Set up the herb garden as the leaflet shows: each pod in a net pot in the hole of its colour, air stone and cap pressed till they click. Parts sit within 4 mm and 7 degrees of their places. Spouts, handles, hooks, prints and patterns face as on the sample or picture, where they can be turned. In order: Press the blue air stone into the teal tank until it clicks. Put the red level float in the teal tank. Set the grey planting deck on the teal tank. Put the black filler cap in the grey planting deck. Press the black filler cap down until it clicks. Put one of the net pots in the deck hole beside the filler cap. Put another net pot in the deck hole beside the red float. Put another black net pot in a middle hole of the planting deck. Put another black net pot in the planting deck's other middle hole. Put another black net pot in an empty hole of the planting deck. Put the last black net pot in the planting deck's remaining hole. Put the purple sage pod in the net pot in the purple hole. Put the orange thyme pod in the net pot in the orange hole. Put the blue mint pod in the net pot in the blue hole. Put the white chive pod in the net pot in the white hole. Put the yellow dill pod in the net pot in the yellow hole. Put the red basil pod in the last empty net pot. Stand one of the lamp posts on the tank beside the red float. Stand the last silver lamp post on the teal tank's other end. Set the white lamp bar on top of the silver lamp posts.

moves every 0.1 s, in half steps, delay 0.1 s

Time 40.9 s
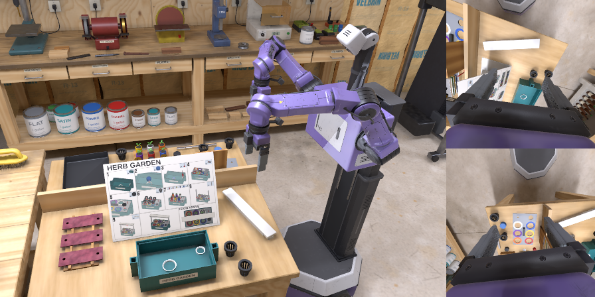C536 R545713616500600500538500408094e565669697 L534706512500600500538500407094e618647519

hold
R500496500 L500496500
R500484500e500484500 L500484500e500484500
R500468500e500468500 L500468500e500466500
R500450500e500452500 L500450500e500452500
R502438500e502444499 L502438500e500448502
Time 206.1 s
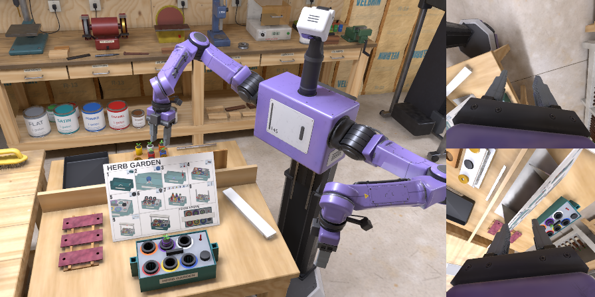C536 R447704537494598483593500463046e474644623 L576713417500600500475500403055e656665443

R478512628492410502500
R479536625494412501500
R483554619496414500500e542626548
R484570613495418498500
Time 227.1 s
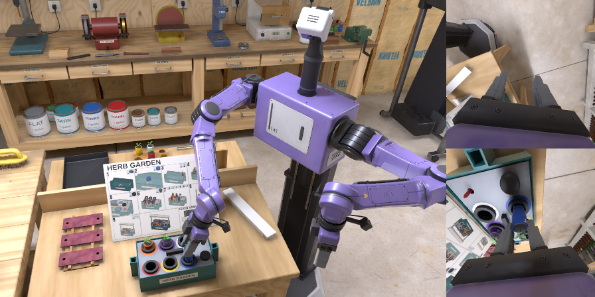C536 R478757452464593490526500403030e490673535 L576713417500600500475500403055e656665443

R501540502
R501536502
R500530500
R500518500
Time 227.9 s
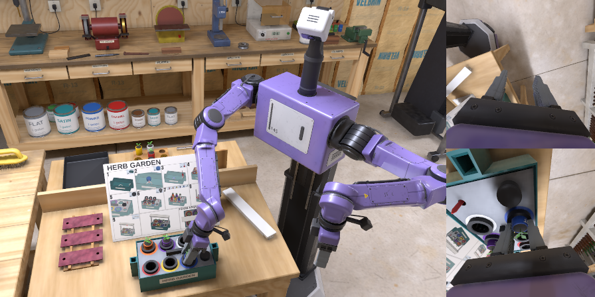C536 R478766452464593490526500404030e492679533 L576713417500600500475500403055e656665443

hold
hold
R498496501
R498476501
R499450503
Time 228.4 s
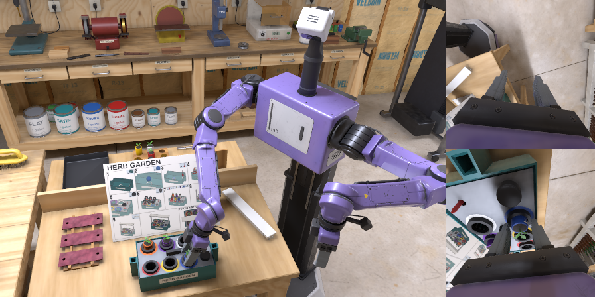C536 R478766452464593490526500404043e493679533 L576713417500600500475500403055e656665443

R498424505e479448516
R495408516501498497500e465442528
R482412546502496495500
R474424578504492491505
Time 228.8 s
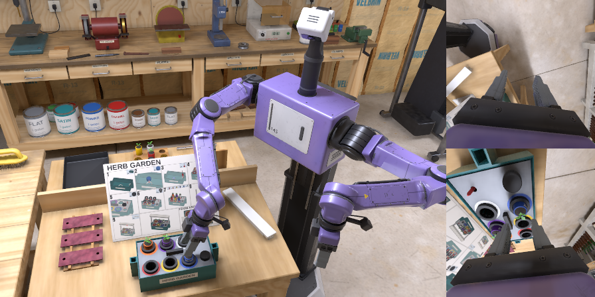C536 R478752454465593490527500404043e489671536 L576713417500600500475500403055e656665443

R466436601505492488500
R463440611506492485500e426444606
R461442612506492485500e432456614
R464444613506490485500e441464618
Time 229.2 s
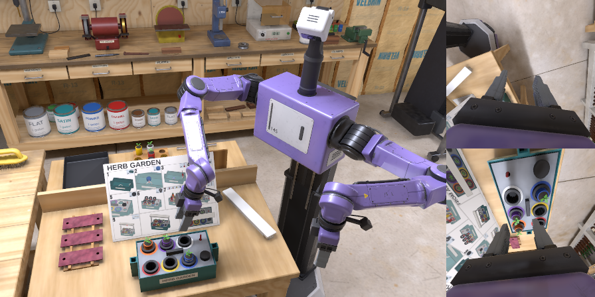C536 R471741471471595490532500405048e476658551 L576713417500600500475500403055e656665443

R463444611506490485500e453470619
R464444613508490485500e463476620
R463444611508492485500e472482620
R462444614508492486500e480488618
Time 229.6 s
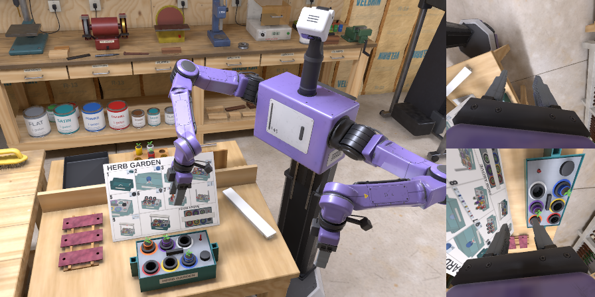C536 R465730491480598491538499407048e467653573 L576713417500600500475500403055e656665443

R461444612507490487500
R462444614508490486500
R462446614508490486500
R463450616508490486500e508510607
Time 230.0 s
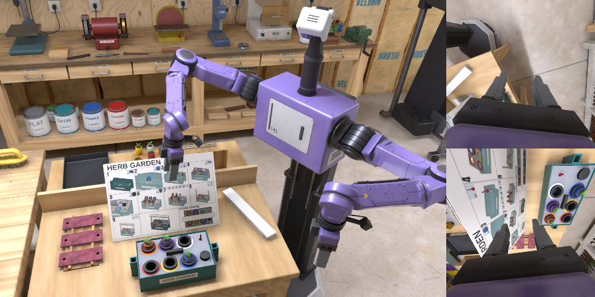C536 R458720511489599494543499410048e464651594 L576713417500600500475500403055e656665443

R462460619508490486500e511522603
R459470622510490485500e514532597
R456486624510490485500
R456500624510490485500
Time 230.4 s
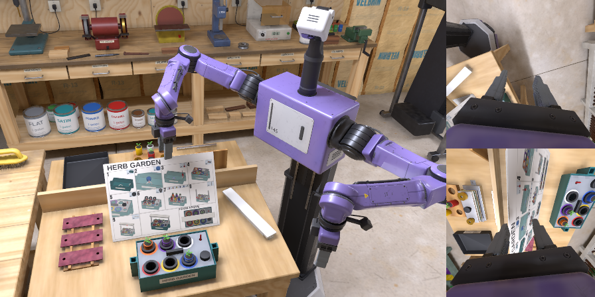C536 R451713531497600498549499413048e466654613 L576713417500600500475500403055e656665443

R458516623510490485500
R459530622511490487500
R460544619511490487500
R461556617509490488500
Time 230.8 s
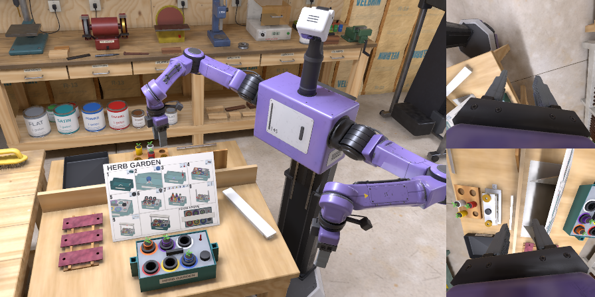C536 R445715550505600502553499415048e470662628 L576713417500600500475500403055e656665443

R460562615509490488500
R462564614509490488500
R462564614511490487500
R464564613512492489500
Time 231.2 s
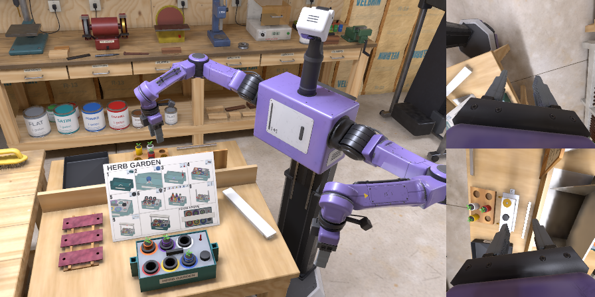C536 R438725570512599507559499419048e475671638 L576713417500600500475500403055e656665443

R464564613510492490500
R462564614510490490500
R462564614510490490500
R461562612510490490500
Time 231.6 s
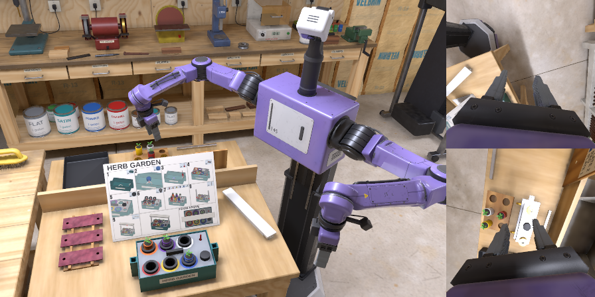C536 R431736590518597514563499422048e480677643 L576713417500600500475500403055e656665443

R463564611510490490500
R463562611510490490500
R463564609511492492500
R466566601511492492500
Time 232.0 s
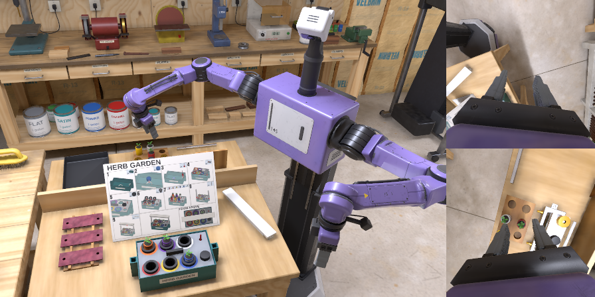C536 R423749612524595521568499427048e480678644 L576713417500600500475500403055e656665443

R475562571
R485552540
R493534517503498501500
R497518506
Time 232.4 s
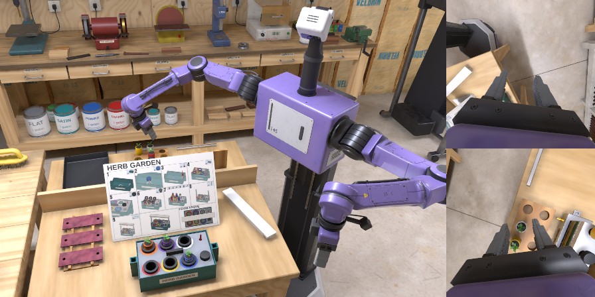C536 R419759624527593526570499429048e477676640 L576713417500600500475500403055e656665443

hold
R500502500
hold
hold
R500518500
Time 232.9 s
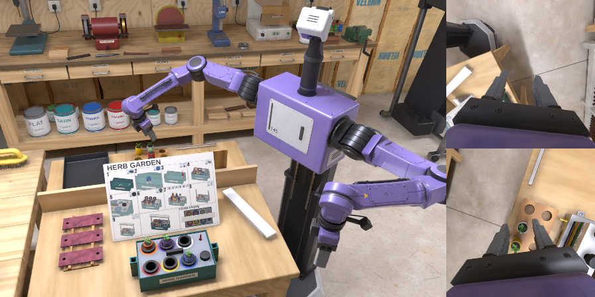C536 R419761624527593527570500429048e476676639 L576713417500600500475500403055e656665443

R500540500
R500558500
R500564500
R498556501e482508467
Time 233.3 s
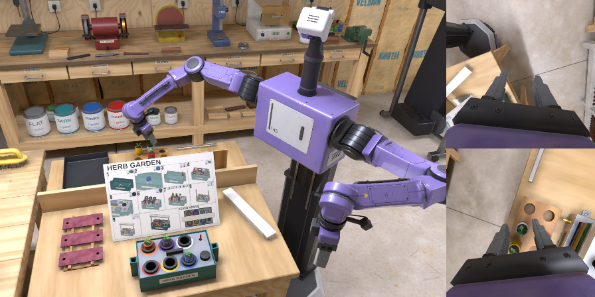C536 R419766624527593527570500429048e474675635 L576713417500600500475500403055e656665443

R498544501
R500524500
R500510500
hold
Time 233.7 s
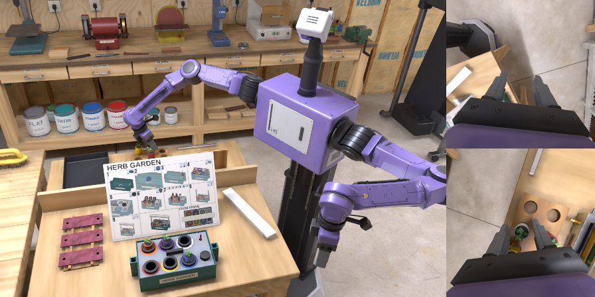C536 R419775624527593527570500429048e470676630 L576713417500600500475500403055e656665443

hold
hold
R500500500500500500479
hold
hold
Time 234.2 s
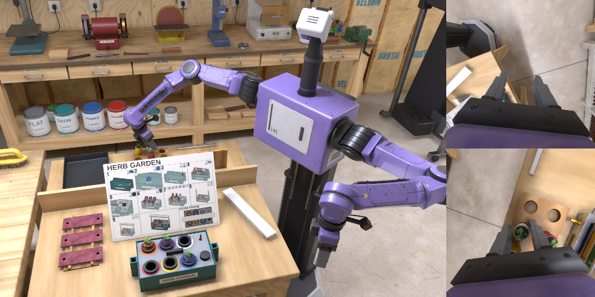C536 R419775624527593526570500429040e470676630 L576713417500600500475500403055e656665443

hold
R500484500
R500460500
R500432500
R502410499
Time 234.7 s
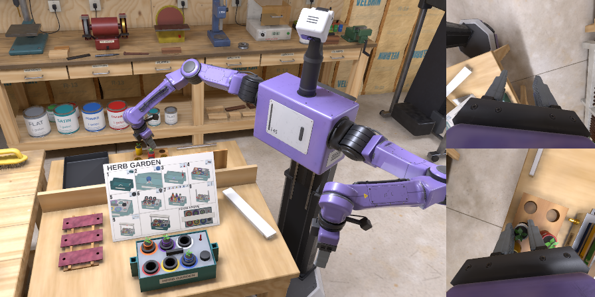C536 R419773624527593527570500429030e471676632 L576713417500600500475500403055e656665443

R503396494500496500500
R504392482500490500500
R505396459500476500500e519506522
R507406430502458499500
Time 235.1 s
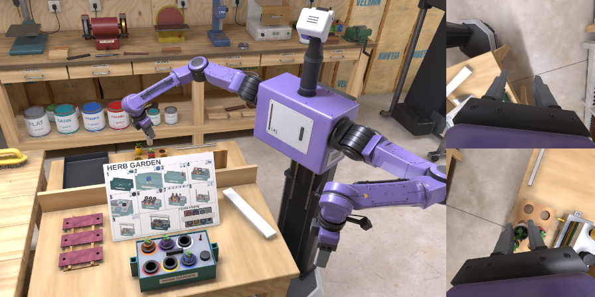C536 R419758624526593526571500430030e478678641 L576713417500600500475500403055e656665443

R511414407502444499500
R512420396501438497500
R512420391501436497500
R512422391499436498500
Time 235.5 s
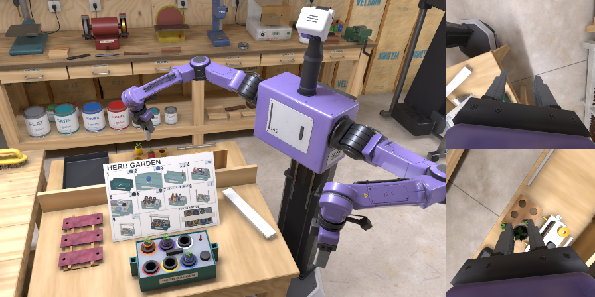C536 R421740609516593533589500455030e478676641 L576713417500600500475500403055e656665443

R512422391500436500500e474464464
R512422391500436500500e474466460
R512422391500436500500e472462454
R512422389499436498500e475454450
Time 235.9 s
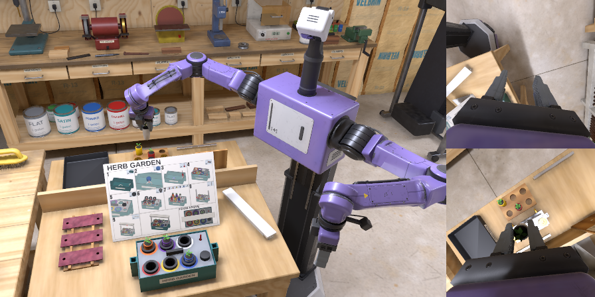C536 R423727592504593537599500489030e473669635 L576713417500600500475500403055e656665443

R512424389499436498500
R512424389500436500500
R513426386500436500500
R517434381500434500500
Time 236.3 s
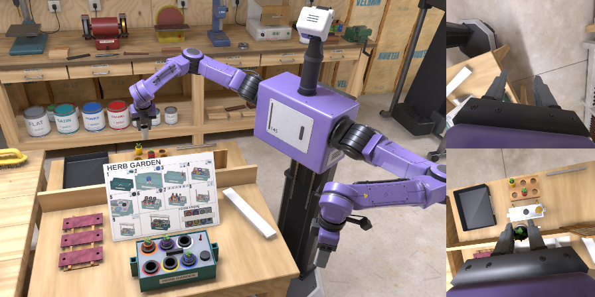C536 R425711569488593536594500533030e469660625 L576713417500600500475500403055e656665443

R524448377499430498500
R533468373497426499500
R542488372498424501500e485494440
R549508373498426501500e484506438
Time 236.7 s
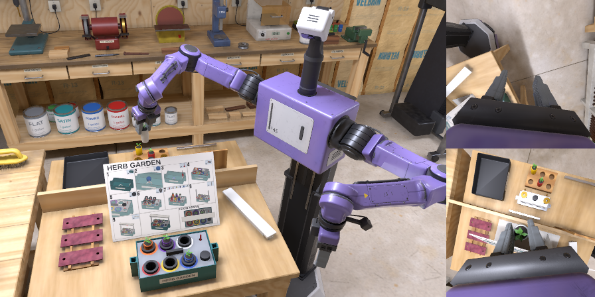C536 R429702548474593527572499569030e466653613 L576713417500600500475500403055e656664443

R555528379500428500500e485514442
R558546384499430498500e486520444
R562558389497432499500e487526446
R564564392497434499500e488532440
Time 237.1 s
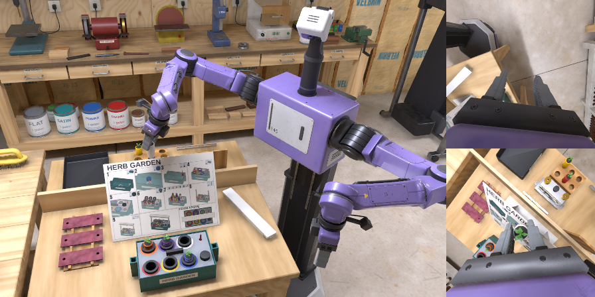C536 R437704528466593516539499592030e464654602 L576713417500600500475500403055e656665443

R566566396498436501500e490536439
R566566396498436501500
R566568396497436499500
R566568396497436499500e500542434
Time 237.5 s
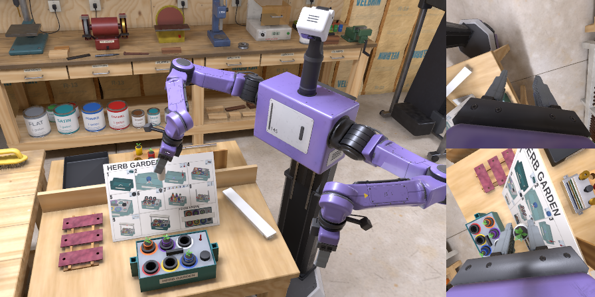C536 R450716506462593499494499600030e462660590 L576713417500600500475500403055e656665443

R566568396497436499500e504546432
R566566396498436501500e507552430
R565568398497438499500e512554430
R563570402497440499500e516556432
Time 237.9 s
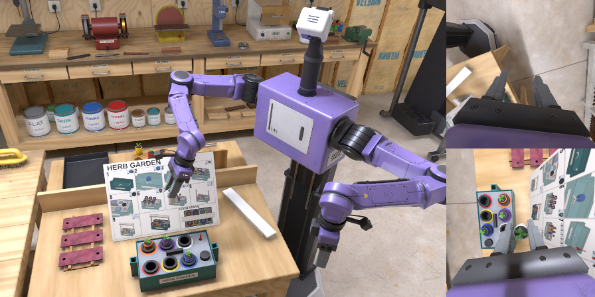C536 R462728487466593484456499590030e463667577 L576713417500600500475500403055e656665443

R552568419497452499500e518550445
R534562450498468501500e513544466
R514546476498484501500e508530485
R503530494e503518496
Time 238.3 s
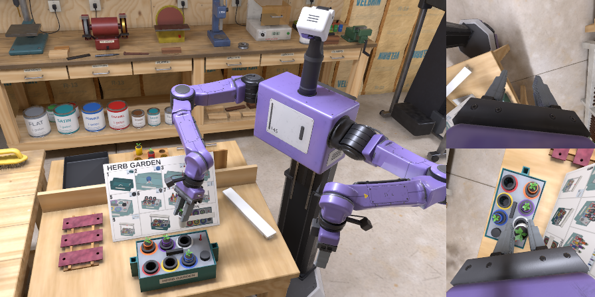C536 R472740472473593475431499572030e466676567 L576713417500600500475500403055e656664443

R499514498e500504500
R498506501
hold
hold
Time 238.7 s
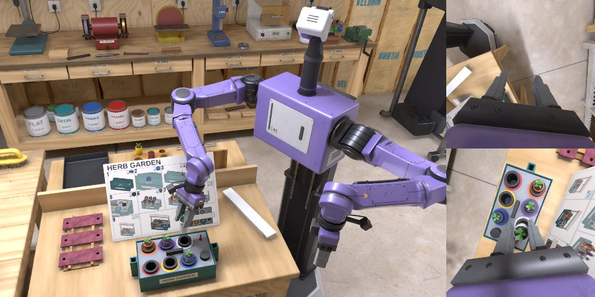C536 R473744471474593474429500570030e466678566 L576713417500600500475500403055e656665443

hold
hold
hold
R501522502
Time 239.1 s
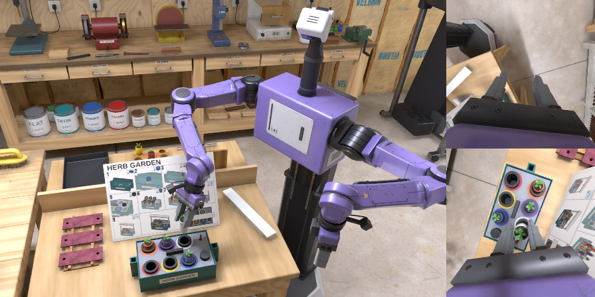C536 R473744471474593473429500570030e466678566 L576713417500600500475500403055e656665443

R504546503
R504564503e504530495
R501566502e505536497
R499560503
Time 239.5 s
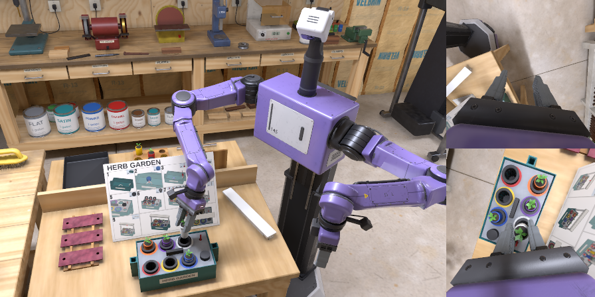C536 R473752471474593474429500570030e466681565 L576713417500600500475500403055e656665443

R498552501
R500544500
R503540501
R500534500
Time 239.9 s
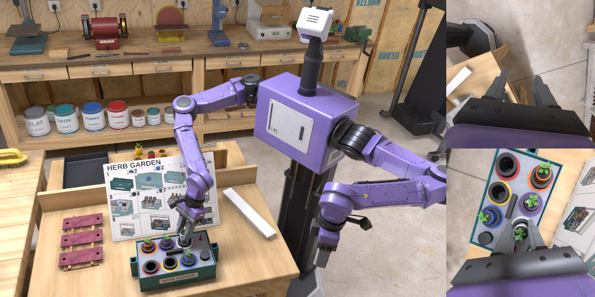C536 R473761472474593474429500570030e467686564 L576713417500600500475500403055e656665443

R501530502e504520500
R500520500
hold
hold
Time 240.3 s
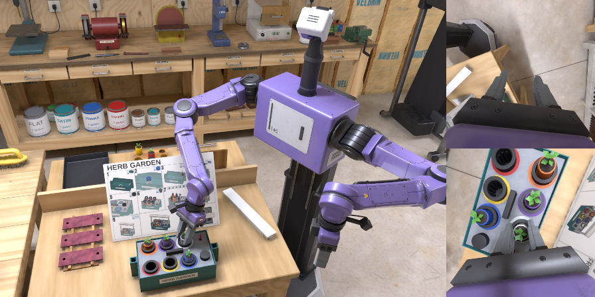C536 R473766472474593474429500570030e468689564 L576713417500600500475500403055e656665443

hold
R501500502500500500513
hold
hold
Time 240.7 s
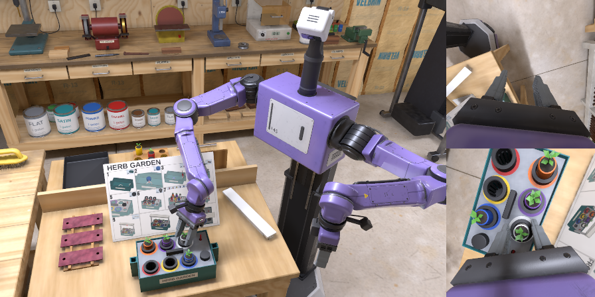C536 R473766472474593474429500570043e468689564 L576713417500600500475500403055e656665443

hold
R500486500
R500462500
R496432502
R494410510500504500500e486458517
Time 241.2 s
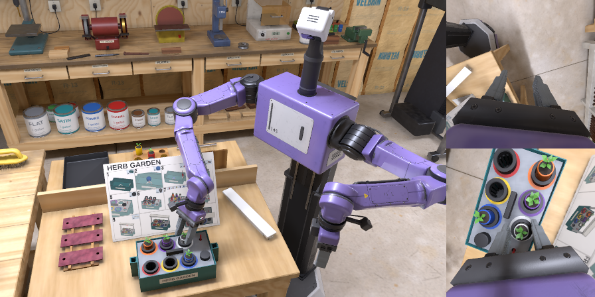C536 R473762472474593473429500570043e468688564 L576713417500600500475500403055e656665443

R484402529500514500500e481454533
R471406559500530500500e477448549
R457414585500542500505e475446566
R451420599502548499500e478450573
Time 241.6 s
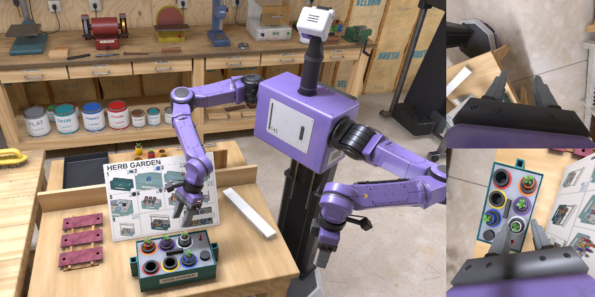C536 R470746478471592476437500578043e465679569 L576713417500600500475500403055e656664443

R449422603502552499500e483450578
R448424606502552499500e488450579
R448424606502552499500e494450581
R450422605502552499500e498456581
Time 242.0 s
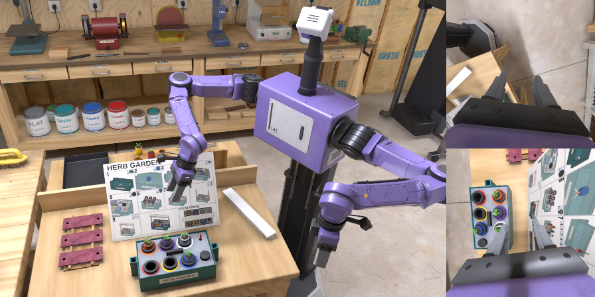C536 R461732496465593486463501593048e461670583 L576713417500600500475500403055e656665443

R452422604502552499500e503460573
R450422605503552501500e507464576
R450422605503552501500
R451424606502552499500
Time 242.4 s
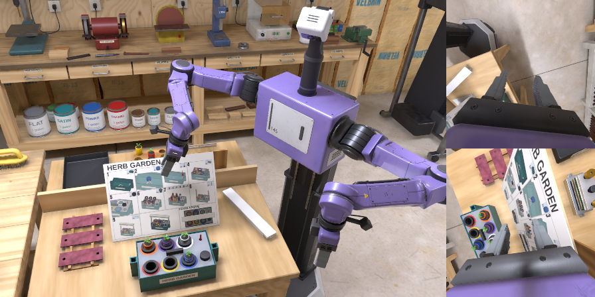C536 R452718515463593497494501600048e461663598 L576713417500600500475500403055e656665443

R451426606502554499500
R449434612502556499500
R447446615502558499500
R445464621502560499500e520506566
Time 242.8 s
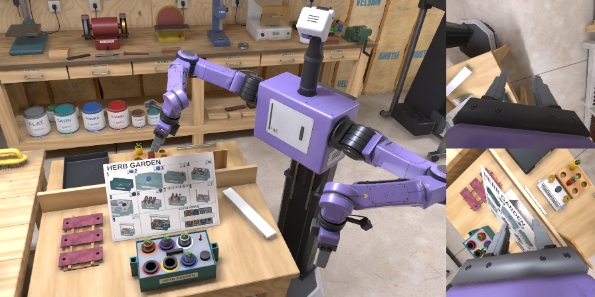C536 R443705534464593509526501596048e464658611 L576713417500600500475500403055e656665443

R444488624502562499500e520520566
R444512624503562501500
R445536621503562501500
R448554615503558501500
